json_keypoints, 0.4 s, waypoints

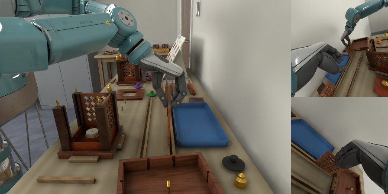R 606 -24 965, 5 0 -100, 100 0 5, 1, tips 15 38 124, 23 55 126, 6 54 126. L 472 215 1058, 2 -36 -93, -74 62 -26, 17, tips 15 -31 124, 24 -63 125, 7 -62 126. Base. Camera 590 -494 1153, -9 94 -34, 100 8 -5
{"right": {"points": [600.6, -24.3, 1084.7, 595.6, -24.0, 964.3, 616.9, -23.9, 965.3], "thumb": [15.3, 38.3, 124.3], "index": [23.5, 55.1, 125.7], "middle": [5.9, 54.1, 125.6]}, "left": {"points": [469.8, 258.8, 1169.2, 458.4, 226.4, 1052.8, 485.6, 203.6, 1062.3], "thumb": [14.9, -30.7, 124.5], "index": [24.2, -62.5, 125.3], "middle": [6.6, -62.4, 125.6]}, "base": [0.0, 0.0, 0.000]}

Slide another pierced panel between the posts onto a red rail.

{"right": {"points": [600.7, -24.2, 1093.7, 596.2, -24.0, 973.3, 616.2, -23.9, 974.2], "thumb": [16.2, 51.3, 119.8], "index": [21.9, 48.0, 122.9], "middle": [5.5, 46.2, 121.6]}, "left": {"points": [469.8, 258.7, 1169.1, 458.6, 226.3, 1052.6, 485.5, 203.6, 1062.0], "thumb": [14.9, -30.9, 124.5], "index": [24.2, -62.6, 125.3], "middle": [6.7, -62.4, 125.6]}, "base": [-0.1, 0.2, 0.000]}
